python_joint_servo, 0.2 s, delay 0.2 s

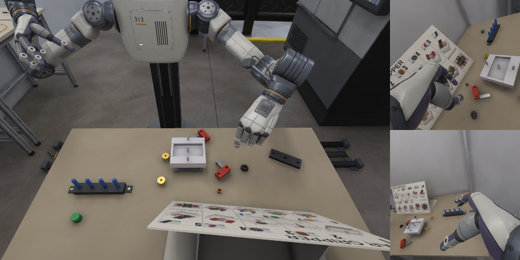R joints 28 55 19 139 -100 87 -101, 426 -239 318, 26 74 -62, 96 -27 8, 96, tips 15 -12 123, 24 105 124, 6 106 125, -10 40 67, -22 39 60. L joints 56 44 -24 84 76 -86 -16, 629 295 173, 1 -14 -99, -78 62 -10, 15, tips 15 -25 124, 16 -66 125, 6 -44 74, -10 -40 66, -22 -39 60. Torso joints 626. Camera 980 152 607, -67 2 -74, 2 100 1
right.servo_j([0.493, 0.962, 0.339, 2.419, -1.747, 1.526, -1.768])
right.gripper.move(0.096)
right.move_thumb(0.015, -0.012, 0.123)
right.move_index(0.024, 0.105, 0.124)
right.move_middle(0.006, 0.106, 0.125)
right.move_ring(-0.010, 0.040, 0.067)
right.move_little(-0.022, 0.039, 0.060)
left.servo_j([0.986, 0.763, -0.415, 1.471, 1.325, -1.498, -0.275])
left.gripper.move(0.015)
left.move_thumb(0.015, -0.025, 0.124)
left.move_index(0.016, -0.066, 0.125)
left.move_middle(0.006, -0.044, 0.074)
left.move_ring(-0.010, -0.040, 0.066)
left.move_little(-0.022, -0.039, 0.060)
torso.move(0.626)

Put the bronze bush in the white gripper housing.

right.servo_j([0.492, 0.961, 0.340, 2.419, -1.746, 1.526, -1.768])
right.move_index(0.023, 0.106, 0.124)
right.move_ring(-0.010, 0.040, 0.066)
right.move_little(-0.021, 0.039, 0.059)
left.servo_j([0.962, 0.685, -0.516, 1.415, 1.257, -1.376, -0.737])
left.gripper.move(0.016)
left.move_thumb(0.014, -0.025, 0.124)
left.move_index(0.015, -0.068, 0.125)
left.move_middle(0.006, -0.044, 0.075)
left.move_ring(-0.010, -0.041, 0.066)
left.move_little(-0.021, -0.039, 0.059)
